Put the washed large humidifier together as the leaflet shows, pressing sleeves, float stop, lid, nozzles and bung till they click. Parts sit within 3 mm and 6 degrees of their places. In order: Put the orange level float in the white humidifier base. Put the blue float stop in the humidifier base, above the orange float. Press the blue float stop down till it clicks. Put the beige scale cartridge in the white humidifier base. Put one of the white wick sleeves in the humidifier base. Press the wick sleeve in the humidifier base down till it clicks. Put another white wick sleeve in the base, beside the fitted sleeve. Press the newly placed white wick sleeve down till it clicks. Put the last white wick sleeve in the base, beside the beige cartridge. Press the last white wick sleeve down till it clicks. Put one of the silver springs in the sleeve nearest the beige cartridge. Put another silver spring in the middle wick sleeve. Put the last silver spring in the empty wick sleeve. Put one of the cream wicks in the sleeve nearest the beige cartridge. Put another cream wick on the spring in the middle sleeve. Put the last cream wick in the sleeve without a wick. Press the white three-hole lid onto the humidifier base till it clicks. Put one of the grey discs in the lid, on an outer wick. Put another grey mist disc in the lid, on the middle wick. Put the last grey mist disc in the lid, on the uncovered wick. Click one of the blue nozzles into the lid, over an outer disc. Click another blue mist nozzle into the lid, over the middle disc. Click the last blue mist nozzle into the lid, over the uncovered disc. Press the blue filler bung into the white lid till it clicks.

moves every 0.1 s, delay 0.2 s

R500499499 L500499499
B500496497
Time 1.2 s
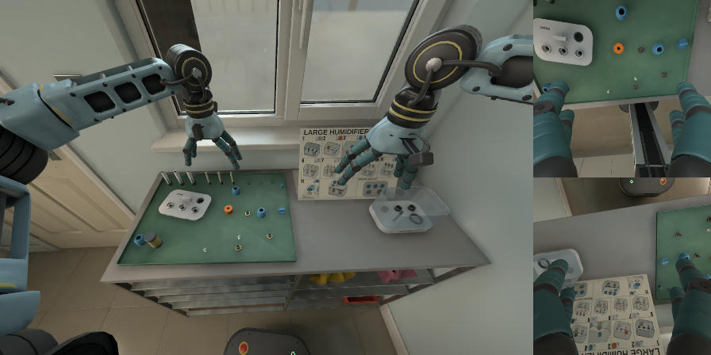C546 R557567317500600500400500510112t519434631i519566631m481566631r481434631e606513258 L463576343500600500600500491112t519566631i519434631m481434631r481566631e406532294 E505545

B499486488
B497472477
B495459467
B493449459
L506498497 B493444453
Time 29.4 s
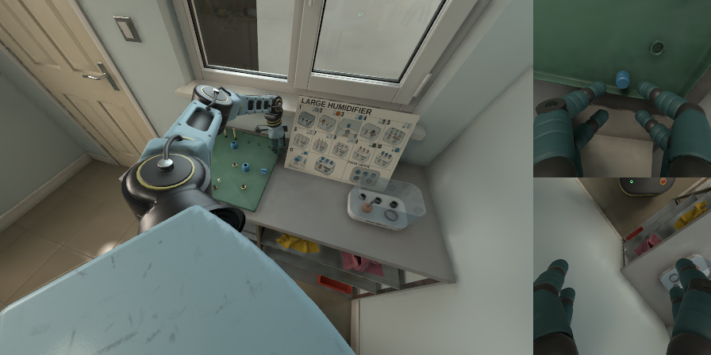C552 R604564244500600500442500581112t519434631i519566631m481566631r481434631e593511168 L515642406520598498511500599031t519523631i519476631m481477631r481523631e464558347 E554552

L500502498t500495500i500505500m500505500r500495500
Lt500495500i500505500m500505500r500495500
Lt500495500i500505500m500505500r500495500
Lt500495500i500505500m500505500r500495500
Lt500495500i500505500m500505500r500495500
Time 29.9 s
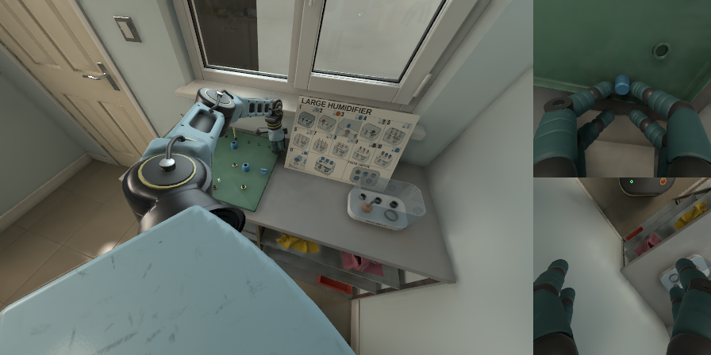C552 R604564244500600500442500581112t519434631i519566631m481566631r481434631e593511168 L515645405521598498511500599016t519515631i519483631m481484631r481516631e466560347 E554552

Lt500501500i500500499m500505500r500495500
Li500500499m500505500r500495500
Lm500505500r500495500
Lm500505500r500495500
Lt500497499i500503499m500502499r500498499
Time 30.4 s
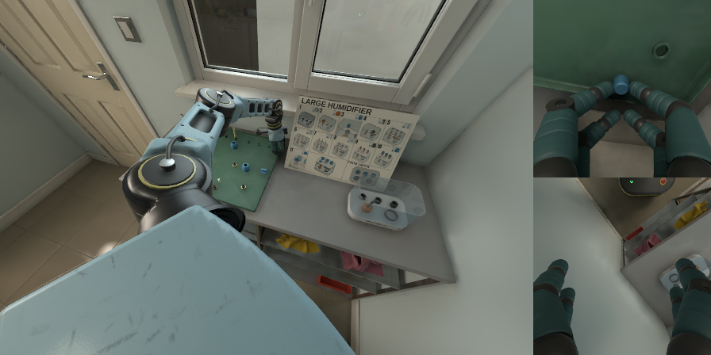C552 R604564245500600500442500581112t519434631i519566631m481566631r481434631e593511168 L515645405520598498511500599014t519515631i519484631m481491631r481509631e466560347 E554552

Lt500494498i500508498m500506497r500494497
Lt500492497i500511496m500509495r500491495
hold
Lt500494498
hold
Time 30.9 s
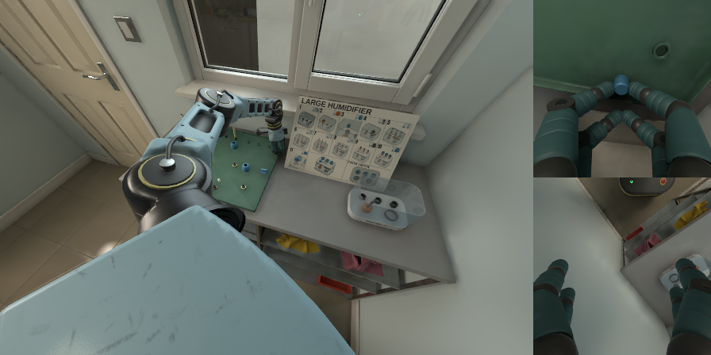C552 R604564244500600500442500581112t519434631i519566631m481566631r481434631e593511168 L515645405521598498511500599011t519513631i519485631m481494630r481506630e466560347 E554552

hold
L499489498
L499477499
L496462499
L493451499
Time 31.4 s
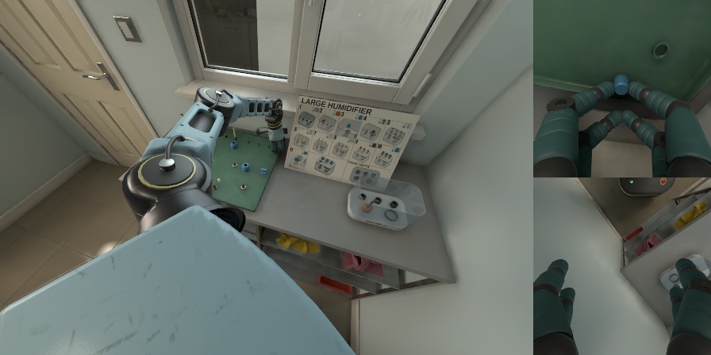C552 R604564244500600500442500581112t519434631i519566631m481566631r481434631e593511168 L515643405520598498511500599011t519513631i519485631m481494630r481506630e465559347 E554552

L490441497
L490436494
L497439484499497500500
L506449473499495500500
L518466463499492500500
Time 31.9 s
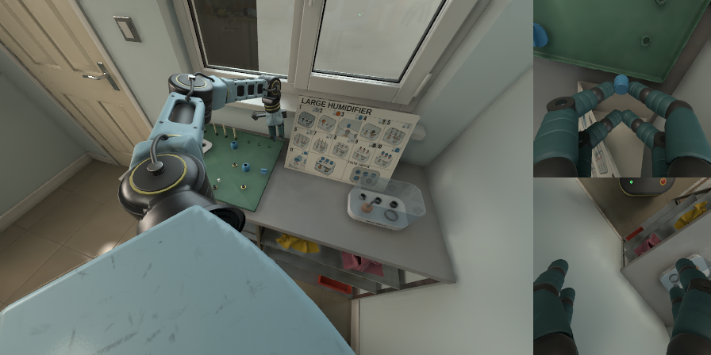C552 R604564244500600500442500581112t519434631i519566631m481566631r481434631e593511168 L512622405521598499510499599011t519513631i519486631m481494630r481506630e455551347 E554552

L526480456499490500500
L535491451499487500500
L542495448499486500500e506496501
L548497447499485500500e516495504
L551497448499485500500e524492506
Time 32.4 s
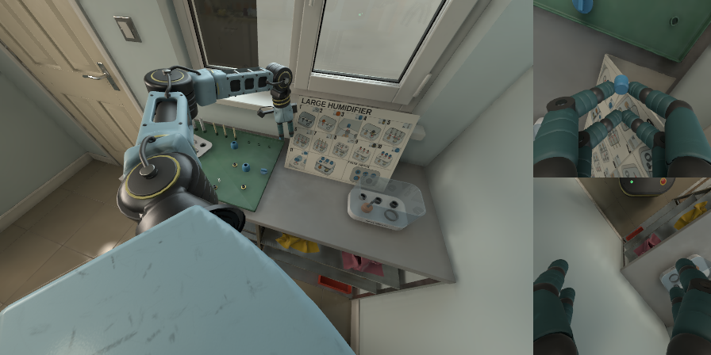C552 R604564245500600500442500581112t519434631i519566631m481566631r481434631e593511169 L521611390521598502497499600011t519513631i519486631m481494630r481506630e447548345 E554552

L553497450500485500500
L554497452500485499500
L555498453500485499500
L555498453499484499500
L555498453499484500500
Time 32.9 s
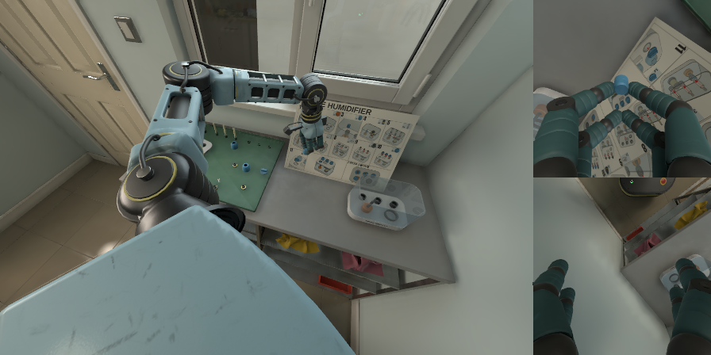C552 R604565245500600500442500581112t519434631i519566631m481566631r481434631e593511169 L543610369519598506475499597011t519513631i519486631m481494630r481506630e456545347 E554552

L555497454499484500500
L555497454500485499500e559493493
L555497454500485499500
L554497454500485499500
L553497454500485499500
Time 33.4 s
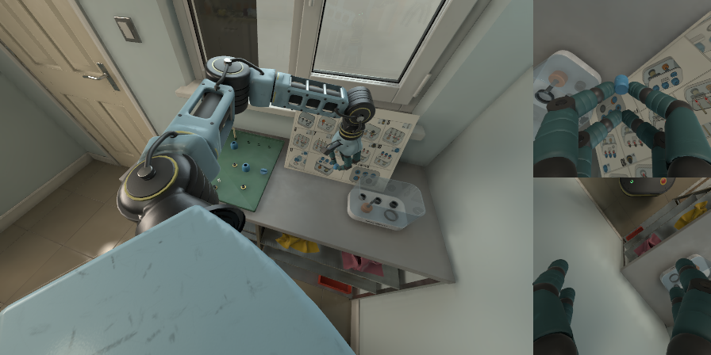C552 R604565245500600500442500581112t519434631i519566631m481566631r481434631e592511169 L566609351517598510454499589011t519513631i519486631m481494630r481506630e478543347 E554552

L552500455500485499500
L549505458500486499500
L539517466500489499500
L527528476
L513531487
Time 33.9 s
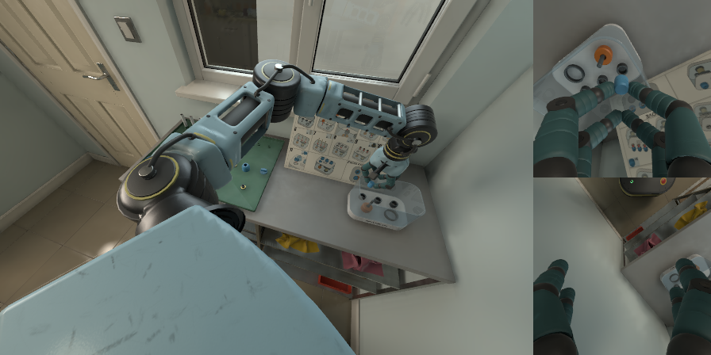C552 R604564244500600500442500581112t519434631i519566631m481566631r481434631e592511169 L587610332515598513436499577011t519513631i519486631m481494630r481506630e502542339 E554552

L505526495
L499516499
L498508501
hold
hold
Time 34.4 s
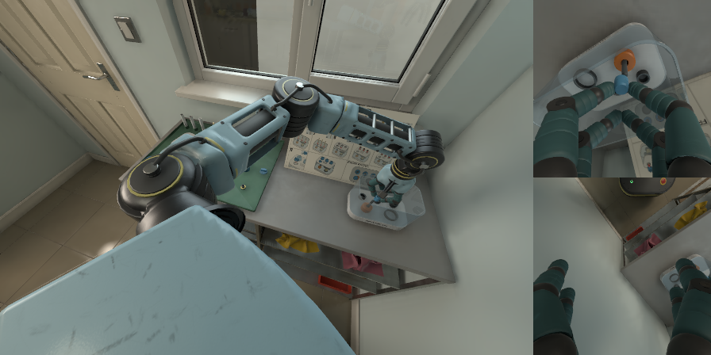C552 R604564244500600500442500581112t519434631i519566631m481566631r481434631e592511169 L593620328515598514433500574011t519513631i519486631m481494630r481506630e511548333 E554552

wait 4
L498499501
hold
hold
L498500500
hold
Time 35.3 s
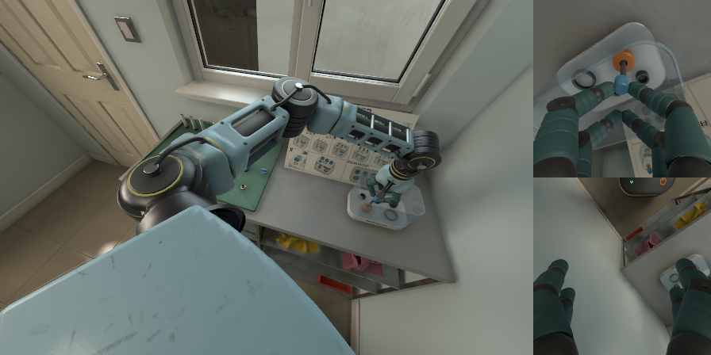C552 R604564244500600500442500581112t519434631i519566631m481566631r481434631e592511169 L593620328515598514433500574011t519513631i519486631m481494630r481506630e511548333 E554552

hold
L498503501
L498507502
L498510502
L499510501
hold
L499503499
